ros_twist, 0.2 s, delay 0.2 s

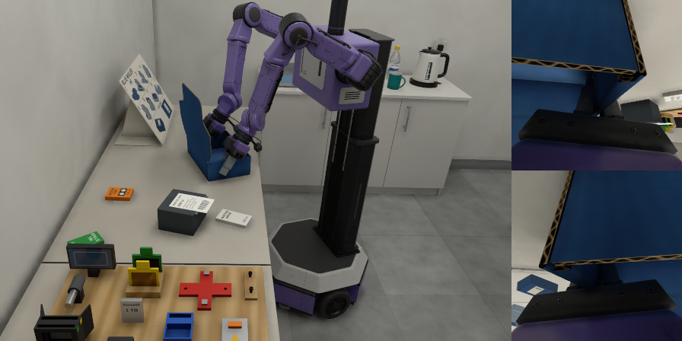R 544 -79 26, 55 -5 -84, -6 99 -10, 20. L 530 166 37, 56 11 -82, -6 99 9, 16. Base. Camera 957 1496 793, -34 -81 -47, -93 36 6

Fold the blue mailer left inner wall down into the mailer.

right_twist: {linear: {x: 0.000, y: 0.000, z: 0.000}, angular: {x: 0.00, y: 0.00, z: 0.00}}
right_gripper: {position: 0.020}
left_twist: {linear: {x: -0.001, y: 0.004, z: -0.029}, angular: {x: 0.00, y: 0.00, z: 0.00}}
left_gripper: {position: 0.012}
cmd_vel: {linear: {x: 0.000, y: 0.000}, angular: {z: 0.00}}
